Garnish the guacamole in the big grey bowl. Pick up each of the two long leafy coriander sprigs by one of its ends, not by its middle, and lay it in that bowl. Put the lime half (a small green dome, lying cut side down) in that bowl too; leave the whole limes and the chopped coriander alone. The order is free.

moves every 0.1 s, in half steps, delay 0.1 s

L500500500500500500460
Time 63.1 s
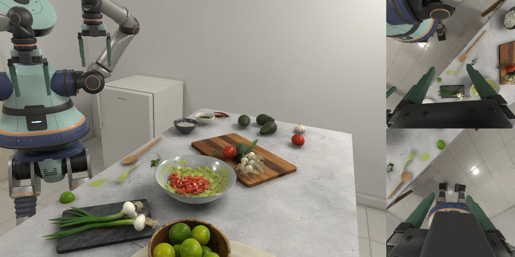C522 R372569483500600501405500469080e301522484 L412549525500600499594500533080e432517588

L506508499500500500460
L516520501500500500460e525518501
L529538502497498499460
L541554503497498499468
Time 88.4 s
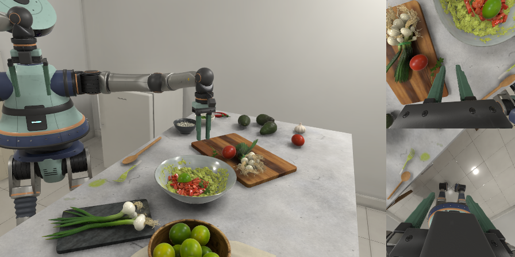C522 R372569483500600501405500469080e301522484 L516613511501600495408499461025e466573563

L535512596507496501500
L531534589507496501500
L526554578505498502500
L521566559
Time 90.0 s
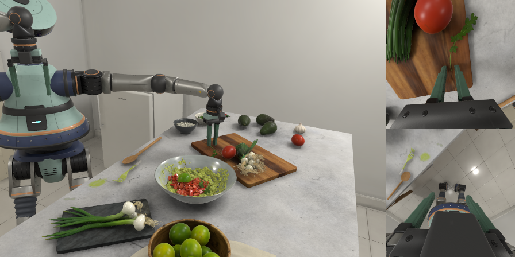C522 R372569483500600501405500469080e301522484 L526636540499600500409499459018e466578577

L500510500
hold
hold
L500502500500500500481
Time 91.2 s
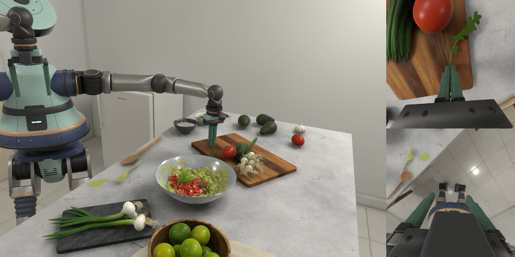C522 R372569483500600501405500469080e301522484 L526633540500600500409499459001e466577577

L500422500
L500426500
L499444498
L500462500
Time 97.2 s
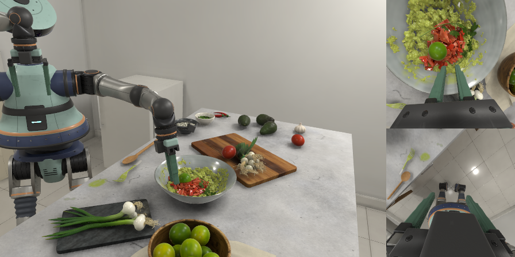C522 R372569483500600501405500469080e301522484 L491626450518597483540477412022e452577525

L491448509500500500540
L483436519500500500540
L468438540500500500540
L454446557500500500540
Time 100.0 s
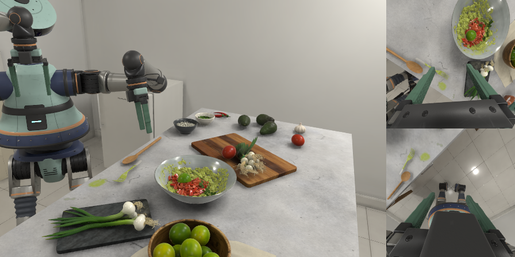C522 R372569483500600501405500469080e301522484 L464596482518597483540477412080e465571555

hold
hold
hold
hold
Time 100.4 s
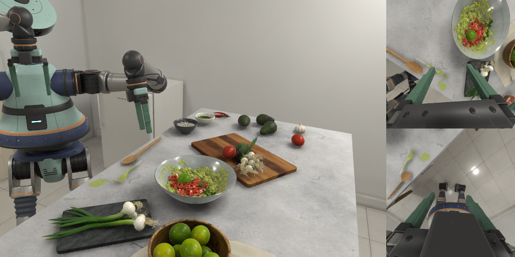C522 R372569483500600501405500469080e301522484 L464596482518597483540477412080e465571555

hold
hold
hold
hold
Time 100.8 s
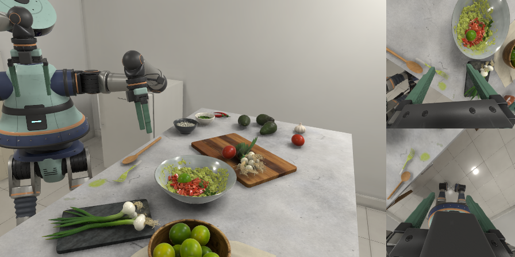C522 R372569483500600501405500469080e301522484 L464596482518597483540477412080e465571555

hold
hold
hold
hold
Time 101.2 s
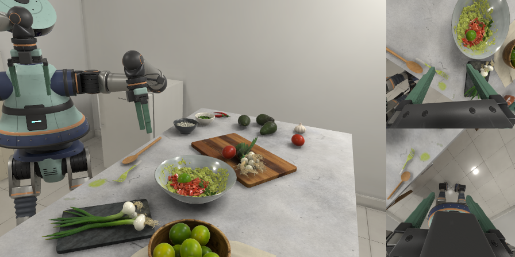C522 R372569483500600501405500469080e301522484 L464596482518597483540477412080e465571555

hold
hold
hold
hold
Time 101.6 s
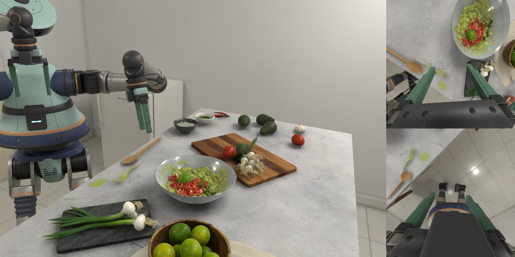C522 R372569483500600501405500469080e301522484 L464596482518597483540477412080e465571555

done
